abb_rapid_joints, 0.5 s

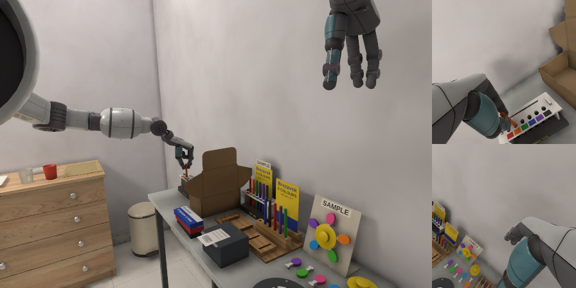R joints 2 120 12 117 93 -48 41, 602 -415 546, 0 0 -100, 100 0 0, 119, tips 21 -14 152, 30 130 154, 6 130 155. L joints 63 59 -63 81 66 -42 11, 785 453 150, 4 -1 -100, -98 20 -4, 0, tips 22 -45 153, 24 -69 155, 9 -56 79. Torso joints 553. Base. Camera 77 -639 542, 63 75 -21, 76 -65 -4
T_ROB_R: MoveAbsJ [1.6,119.6,12.0,117.0,93.2,-47.8,40.9], vmax, fine, tool0;
T_ROB_R: g_MoveTo 119.0;
T_ROB_R: Set_thumb [21.3,-13.6,151.9];
T_ROB_R: Set_index [30.0,129.6,153.6];
T_ROB_R: Set_middle [5.7,130.3,154.5];
T_ROB_L: MoveAbsJ [63.0,59.0,-63.5,80.7,65.7,-41.7,11.0], vmax, fine, tool0;
T_ROB_L: g_MoveTo 0.0;
T_ROB_L: Set_thumb [21.7,-45.5,152.8];
T_ROB_L: Set_index [24.3,-69.5,155.2];
T_ROB_L: Set_middle [8.8,-56.0,78.7];
Set_torso [552.6];
Set_base [0.0,0.0,0.0];

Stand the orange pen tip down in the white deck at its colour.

T_ROB_R: MoveAbsJ [1.5,119.6,12.0,116.9,93.2,-47.8,40.9], vmax, fine, tool0;
T_ROB_L: MoveAbsJ [62.5,58.6,-63.5,80.1,65.5,-41.0,10.8], vmax, fine, tool0;
T_ROB_L: Set_thumb [22.7,-49.6,151.8];
T_ROB_L: Set_index [25.3,-65.5,154.2];
T_ROB_L: Set_middle [8.8,-56.1,78.7];
Set_base [0.0,0.1,0.0];
